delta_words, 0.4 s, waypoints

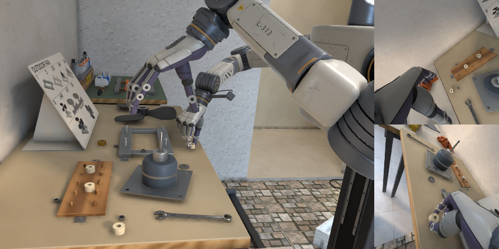R 40 393 1017, 0 100 0, -55 0 -84, 9, tips 15 30 125, 15 64 126, 7 44 66, -10 41 58, -21 41 53. L -33 156 593, 0 100 0, 99 0 15, 96, tips 15 12 123, 21 -106 124, 4 -106 125, -13 -107 122, -28 -104 102. Base. Camera 414, 2 31 95, 100 -6 0

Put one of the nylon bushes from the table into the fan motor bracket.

R left 32 up 34 near 9 cw 15 close 9t501510498i501490497m500500496r500500499l500501498 L right 0
